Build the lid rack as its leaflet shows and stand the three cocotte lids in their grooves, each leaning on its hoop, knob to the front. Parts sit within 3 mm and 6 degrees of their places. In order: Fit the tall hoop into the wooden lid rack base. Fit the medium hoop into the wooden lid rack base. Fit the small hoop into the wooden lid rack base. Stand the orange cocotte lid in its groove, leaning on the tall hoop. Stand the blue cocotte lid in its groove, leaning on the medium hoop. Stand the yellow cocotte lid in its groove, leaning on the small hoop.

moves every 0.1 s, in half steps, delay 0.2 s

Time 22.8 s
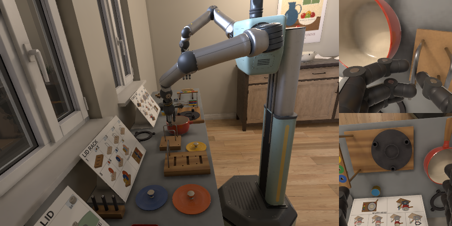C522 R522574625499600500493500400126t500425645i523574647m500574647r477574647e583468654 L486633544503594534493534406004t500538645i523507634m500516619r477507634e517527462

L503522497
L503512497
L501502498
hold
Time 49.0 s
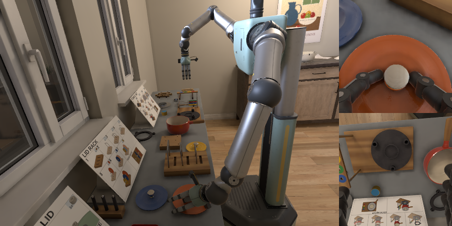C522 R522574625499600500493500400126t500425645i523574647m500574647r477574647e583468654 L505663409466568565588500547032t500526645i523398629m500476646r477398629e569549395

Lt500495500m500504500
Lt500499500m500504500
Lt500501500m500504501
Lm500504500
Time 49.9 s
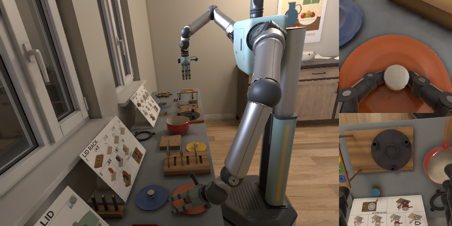C522 R522574625499600500493500400126t500425645i523574647m500574647r477574647e583468654 L505663409466568565588499547017t500521645i523399631m500486646r477399631e569549395

L499476498i500507505r500507505
L499456498497502505500t500479491i500507504
L499438502489508513500i500507504m500532482r500507505
L502424506481516520500i500507504e509416464
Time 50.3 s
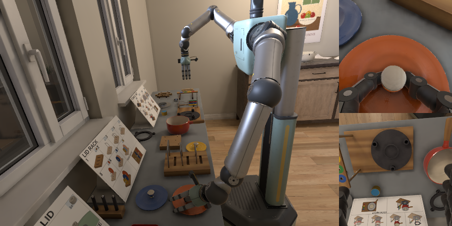C522 R522574625500600500493500400126t500425645i523574647m500574647r477574647e583468654 L505662409466568565588499547011t500516643i523407637m500487645r477405635e569547395

L499420513478520525500i500507504e520416467
L499426517478520525500i500507504e537432471
L499432519479520521500i500507503
L497430518477522521500
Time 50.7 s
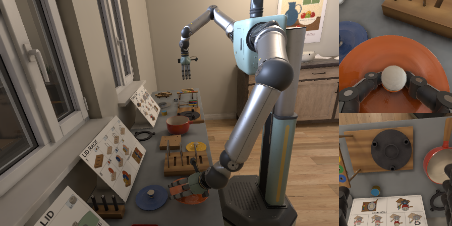C522 R522574625499600500493500400126t500425645i523574647m500574647r477574647e583467654 L505649410463571560591516537011t500516643i523415642m500487645r477405636e573530387

L497430519477522521500
L497428519477522521500
L495428520477524521500
L495430520477524521500
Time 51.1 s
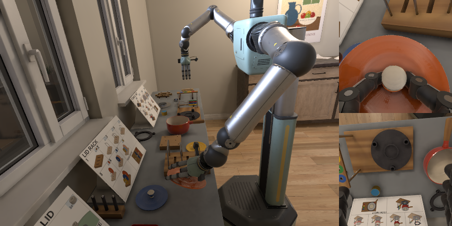C522 R522574624500600500493500400126t500425645i523574647m500574647r477574647e583467654 L504636414460575553592535518011t500517643i523422645m500487646r477406636e583520382

L496430522476522519500
L496432522476522517500
L494434524476522517500
L494436529476522517500
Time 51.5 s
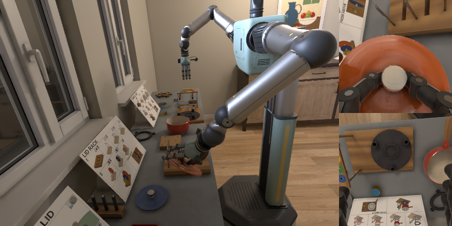C522 R522574625500600500493500400126t500425645i523574647m500574647r477574647e583467654 L502622418458578546586550494011t500517643i523422645m500488646r477406636e592515380

L493436533476524517500
L492440538475524515500
L489444543475524515500
L488448547473524516500
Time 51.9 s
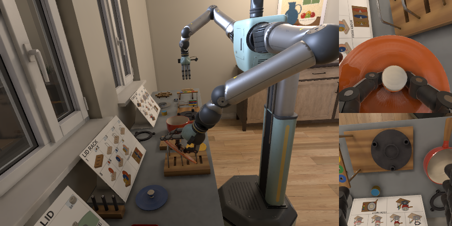C522 R522574625500600500493500400126t500425645i523574647m500574647r477574647e583467654 L500609423456581539576557470011t500517644i523422645m500488646r477406636e597513380

L487456551473524514500
L487462558475524513500
L485474558474524511500
L484480563472526512500
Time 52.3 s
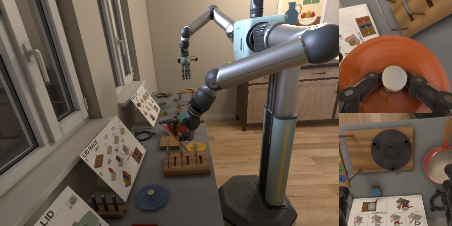C522 R522574625499600500493500400126t500425645i523574647m500574647r477574647e583467654 L497599433453583531562556445011t500517644i523422645m500488646r477406636e594513380

L484488563474524511500
L485494565474524511500
L487502564474526510500e421502522
L489506563473526508500e416500528
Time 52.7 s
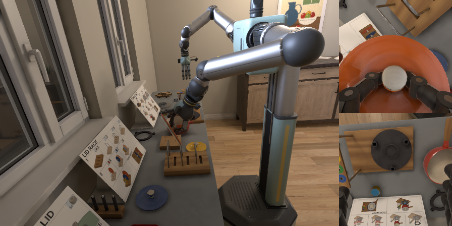C522 R522574625500600500493500400126t500425645i523574647m500574647r477574647e583467654 L493596446452584523546547424011t500517644i523422645m500488646r477406636e582514382

L487512558473524508500e417502536
L493524556473526508500
L498536546471526508500
L504544536473526506500
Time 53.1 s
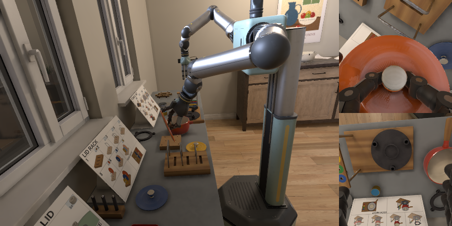C522 R522574625499600500493500400126t500425645i523574647m500574647r477574647e583467654 L489600459451586516527532409011t500517644i523422645m500488646r477406636e565515388

L507548525474524505500
L509554518474524505500
L510570514478518504500e464532533
L510584512486512502500e470538533
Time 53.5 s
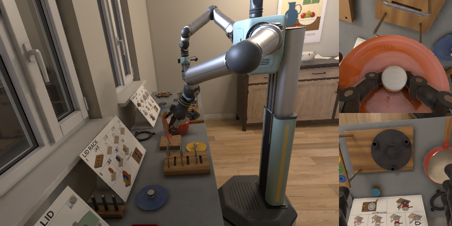C522 R522574625499600500493500400126t500425645i523574647m500574647r477574647e583467654 L488610467450586507507512401011t500517644i523422645m500488646r477406636e551519397

L506576507492508502500e482536526
L504558501e492526515
L506528498
L506502498
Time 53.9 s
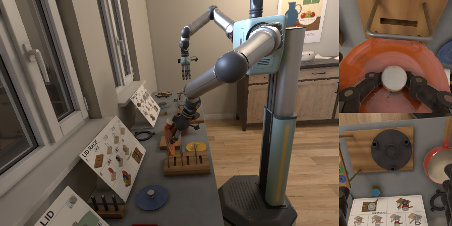C522 R522574625500600500493500400126t500425645i523574647m500574647r477574647e583468654 L489628470449586502496500400012t500517644i523422645m500487646r477406636e545527403

Lm500532480r500507504
hold
L502492501
hold
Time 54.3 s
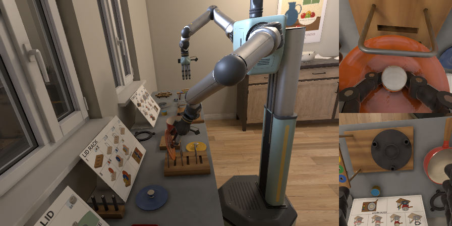C522 R522574625499600500493500400126t500425645i523574647m500574647r477574647e583467654 L489633470449586502496500400011t500517644i523422645m500487646r477406636e545529404

hold
L502492501
hold
hold
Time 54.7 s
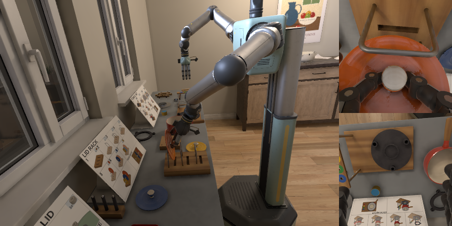C522 R522574625500600500493500400126t500425645i523574647m500574647r477574647e583467654 L489633470449586502496500400011t500517644i523422645m500488646r477407636e545529404

hold
L504504499501498502500
L501516498500496500500
L501520496500496500500
L501516498500496500500
L504512499499498498500
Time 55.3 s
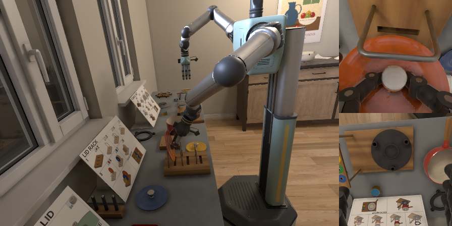C522 R522574625499600500493500400126t500425645i523574647m500574647r477574647e583467654 L489636470449586502497500400012t500517644i523422645m500487646r477407636e544530405

L502508501
L502506499501500496500
L504504501500500492500
hold
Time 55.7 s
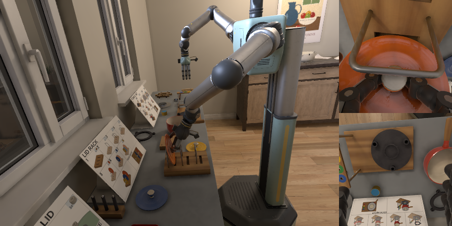C522 R522574625499600500493500400126t500425645i523574647m500574647r477574647e583467654 L489640469451587501499500400011t500517644i523422645m500487646r477407636e543532407

hold
hold
L504500499500500500500t500489496m500518492r500503502
Lt500501500m500501500r500500501
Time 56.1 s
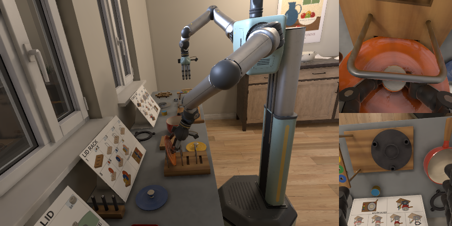C522 R522574625499600500493500400126t500425645i523574647m500574647r477574647e583467654 L489641469454589500499500400012t500517644i523422645m500487646r477407636e542533408

Lm500499500r500501500
Lr500501500
Lt500500499m500499500r500502501
L504498499t500501500i500498499m500498501r500501500
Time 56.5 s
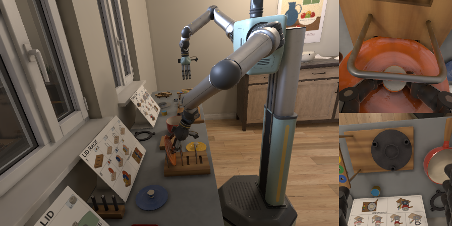C522 R522574625499600500493500400126t500425645i523574647m500574647r477574647e583467654 L489641469454589500499500400014t500519644i523422645m500487646r477406636e542533408

Lt500505500i500495498m500493501r500499500
Lt500510501i500486493m500486501r500498499
Lt500515500i500484491m500480500r500494496
Lt500513500i500487491m500482499r500494495
Lt500507501i500489492m500492500
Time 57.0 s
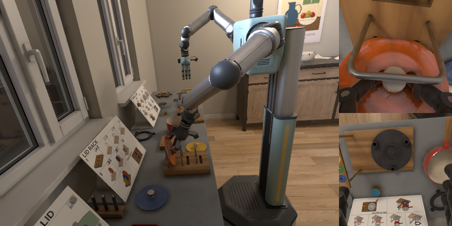C522 R522574625499600500493500400126t500425645i523574647m500574647r477574647e583467654 L489642469454589500499500400025t500524644i523417642m500480647r477404635e542533408

Lt500502500i500492494m500499500
L508486500
L520462498t500499500i500497497m500502500
L529446498r500497498
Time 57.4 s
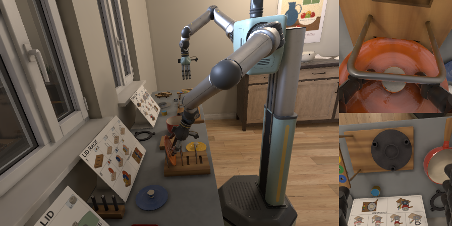C522 R522574625499600500493500400126t500425645i523574647m500574647r477574647e583467654 L489641469454589500499500400051t500535645i523401632m500466646r477401632e542533408

L531442500e508472483
L529446498496506501500r500496496e505472488
L524452495488516501500r500498498e501476496
L519458493482526501500e499478496
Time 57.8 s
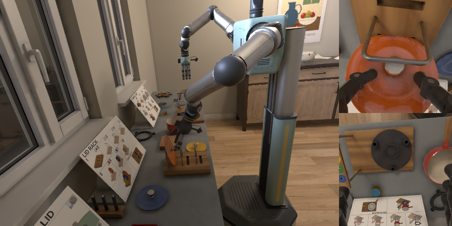C522 R522574625499600500493500400126t500425645i523574647m500574647r477574647e583467654 L494631469454589501499500400049t500534645i523398629m500467646r477400631e545528404

L512460484478530502500e500476494
L506464476476530503500
L502464470476530503500
L499468467478530502500
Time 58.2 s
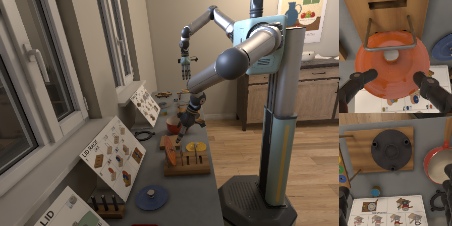C522 R522574625500600500493500400126t500425645i523574647m500574647r477574647e583468654 L498622467453588498482488402048t500534645i523398629m500467646r477398629e546523402

L495472466478530502500
L490478463478530502500
L485484463478528502500
L481490462475528501500
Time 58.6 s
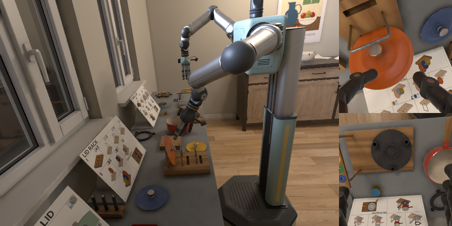C522 R522574625499600500493500400126t500425645i523574647m500574647r477574647e583468654 L497615461450587494460471413048t500534645i523398629m500468646r477398629e549518398

L479494462475530501500
L477496463475530501500
L475498463475528501500e504490493
L475502463475528501500
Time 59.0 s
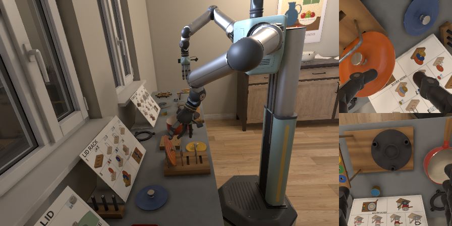C522 R522574625499600500493500400126t500425645i523574647m500574647r477574647e583468654 L493613452448585490442457431048t500534645i523398629m500468646r477398629e554517395

L476504465475530499500
L476506465475530499500
L474506466477528498500
L474508466475528499500
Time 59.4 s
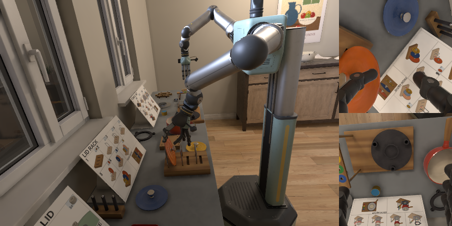C522 R522574625499600500493500400126t500425645i523574647m500574647r477574647e583467654 L487613444446583486429446455048t500534645i523398629m500468646r477398629e555515394

L474510468475528499500
L475512470475528499500
L475516470474528497500
L475518470474528497500
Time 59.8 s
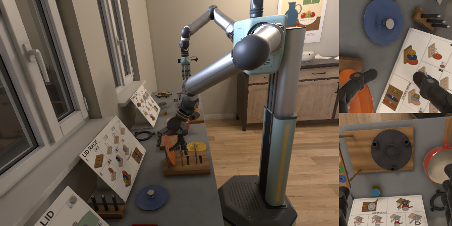C522 R522574625499600500493500400126t500425645i523574647m500574647r477574647e583467654 L480615437444581483421441482048t500534645i523398629m500468646r477398629e556515393

L475518472474528497500e491510507
L477522471474528497500e491512507
L478524473474526497500e487514512
L478526475472526496500e486520510
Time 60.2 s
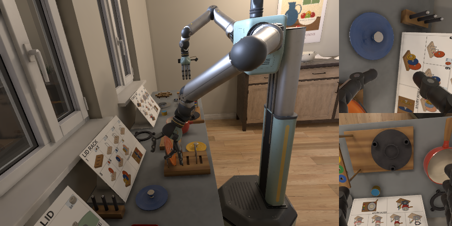C522 R522574625499600500493500400126t500425645i523574647m500574647r477574647e583468654 L474620430442579479419443511048t500534645i523398629m500468646r477398629e555516394

L479528479472526496500e485522513
L479530479474526495500e485520513
L482532480474526495500e485522515
L482534482474526495500e482522518
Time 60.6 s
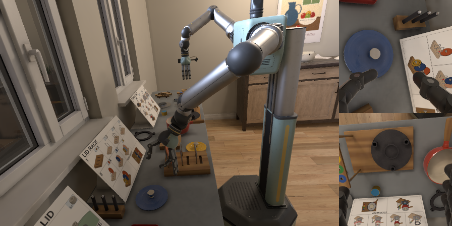C522 R522574625499600500493500400126t500425645i523574647m500574647r477574647e583468654 L469626424440576475422451539048t500534645i523398629m500468646r477398629e552520396

L482534482474526495500e482522518
L483534484473526493500e483528519
L485536483471524494500e481528522
L485534483471524494500e483528521
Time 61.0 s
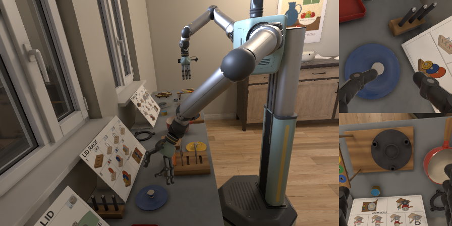C522 R522574625499600500493500400126t500425645i523574647m500574647r477574647e583468654 L464634420438574472430465562048t500534645i523398629m500468646r477398629e549525399

L487536485471524494500
L490540488473524493500e482530526
L495542495473524493500e485534527
L499532498477518494500e484528525
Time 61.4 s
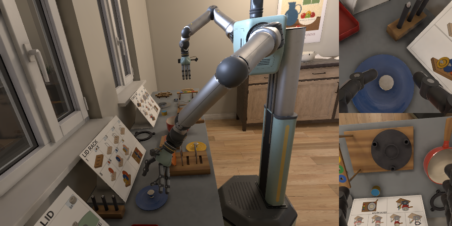C522 R522574625499600500493500400126t500425645i523574647m500574647r477574647e583468654 L461642416437571468442485580048t500534645i523398629m500468646r477398629e545531404

L502512499489508497500e491512513
hold
hold
hold
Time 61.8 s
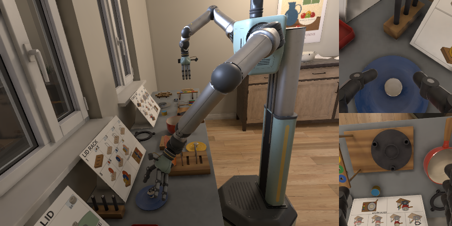C522 R522574625499600500493500400126t500425645i523574647m500574647r477574647e583468654 L459649415436568465453500588048t500534645i523398629m500468646r477398629e543536408

hold
hold
L501500498
hold
hold
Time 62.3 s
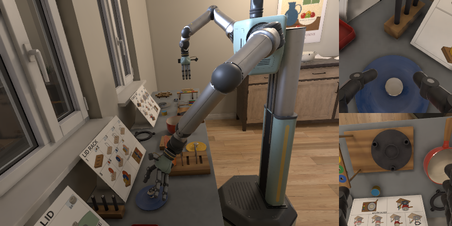C522 R522574625499600500493500400126t500425645i523574647m500574647r477574647e583468654 L460649415436568465453500588048t500534645i523398629m500468646r477398629e543536408

hold
L504508501
L505522503
L507534504
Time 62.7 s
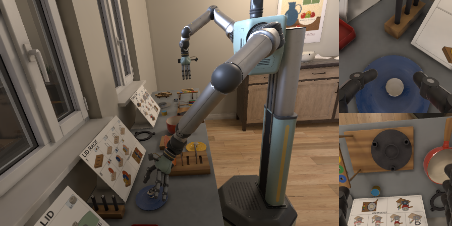C522 R522574625499600500493500400126t500425645i523574647m500574647r477574647e583468654 L460649415436568465453500588048t500534645i523398629m500468646r477398629e543536408

L507540504501502502500
L507538502
L504530501
L502524499
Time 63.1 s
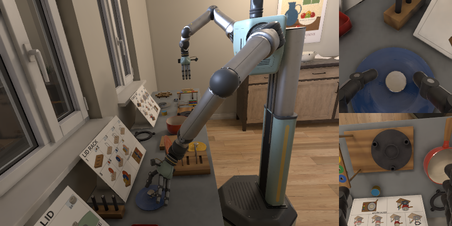C522 R522574625499600500493500400126t500425645i523574647m500574647r477574647e583468654 L461657415435568466453500588048t500534645i523398629m500468646r477398629e542540411

L504524501
L502514499
hold
hold
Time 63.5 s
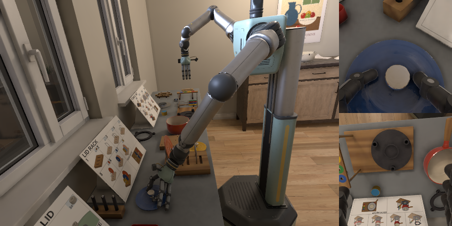C522 R522574625499600500493500400126t500425645i523574647m500574647r477574647e583468654 L461663415435568466453500588048t500534645i523398629m500468646r477398629e541545415

Lt500498500m500501500
Lt500495500m500505500
hold
Lt500495500
Lt500495500m500504500
Lt500495500m500504500
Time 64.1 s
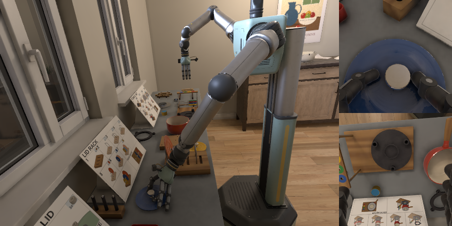C522 R522574625499600500493500400126t500425645i523574647m500574647r477574647e583468654 L461663415435568466453500588042t500531645i523398629m500471646r477398629e541546415

Lt500495500m500504500
Lt500495500m500504500
Lt500495500m500504500
Lt500495500m500504500
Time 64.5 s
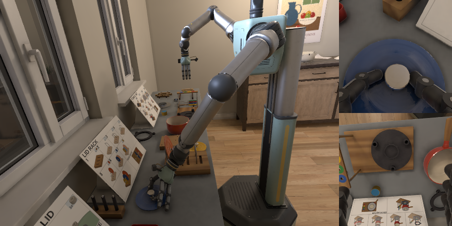C522 R522574625499600500493500400126t500425645i523574647m500574647r477574647e583468654 L461663415435568466453500588033t500526645i523398629m500475646r477398629e541546415

Lt500501500m500504500
Lt500501500m500504501
Lm500504501
Lm500505500
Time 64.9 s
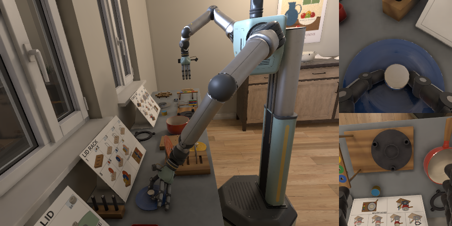C522 R522574625499600500493500400126t500425645i523574647m500574647r477574647e583468654 L461663416435568466453500588025t500524645i523398629m500481647r477398629e541546415

Lm500506500
Lm500506500
Lm500506500
Lt500492497i500501501m500511495r500502501
Lt500483494i500503503m500521489r500506505
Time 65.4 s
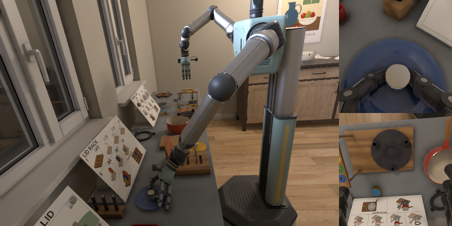C522 R522574625499600500493500400126t500425645i523574647m500574647r477574647e583468654 L461663415435568466453500588021t500525645i523398629m500486648r477398629e541546415

Lt500480492i500505505m500524486r500506505
Lt500480493i500506505m500525486r500506505
Lt500482493i500506505m500526485r500506505
L504494499t500481493i500506505m500527485r500507505
L502478499t500482493i500507505
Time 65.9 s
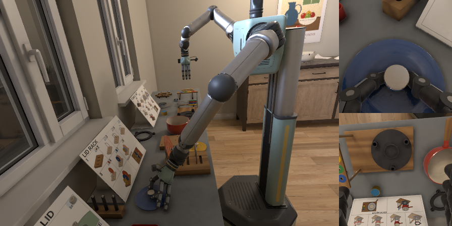C522 R522574625500600500493500400126t500425645i523574647m500574647r477574647e583468654 L461663416435568466454499589013t500520644i523402633m500489646r477404634e541546415

L500462500502498499500i500507505r500507504
L498454501509492504500r500507504
L500456500519488507500i500505503r500507504
L503460503525484507500r500507504
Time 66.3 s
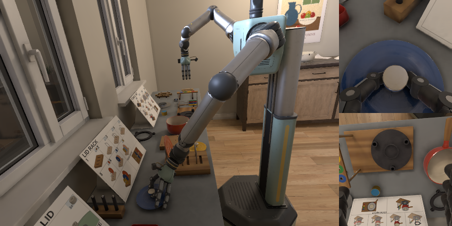C522 R522574625500600500493500400126t500425645i523574647m500574647r477574647e583468654 L461660415436569466453500588011t500519643i523410639m500489646r477410639e542543413

L502466501527480507500r500507503
L502472501529480506500i500503502
L502476499527480507500
L502476501527480507500
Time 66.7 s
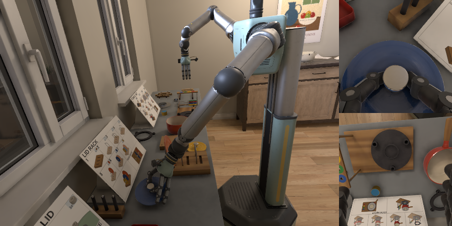C522 R522574625499600500493500400126t500425645i523574647m500574647r477574647e583468654 L461653415436571470443482580012t500519644i523414642m500489646r477417642e546539407

L505476503529480506500i500500499m500528484
L507474502528480504500
L505474503528480504500i500500499
L504474501528478504500i500504502
